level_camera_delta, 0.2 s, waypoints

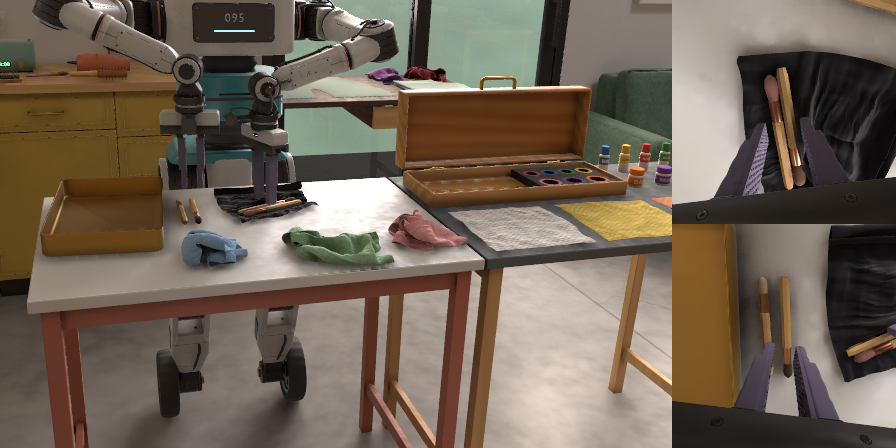R -314 537 1702, 0 100 0, 100 0 10, 24. L -150 578 1742, 1 100 0, -63 0 78, 40. Base. Camera 618, 1 35 94, 100 -3 0

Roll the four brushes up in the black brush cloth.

R490470485501530501499 L500522500500500500497 B500500500
